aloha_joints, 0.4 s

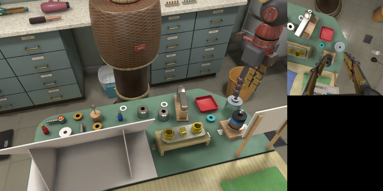R joints -17 39 25 71 0 44 8, 689 200 164, 0 0 -100, -14 99 0, 62. Torso joints 402. Base. Camera 1041 -315 682, -65 25 -72, 39 92 -3
[-0.292, 0.684, 0.428, 1.246, 0.004, 0.774, 0.145, 0.47, 0.402, 0.000, 0.000, 0.000]

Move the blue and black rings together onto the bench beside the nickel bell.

[-0.229, 0.800, 0.383, 1.122, -0.008, 0.825, 0.013, 0.47, 0.402, 0.000, 0.000, 0.000]
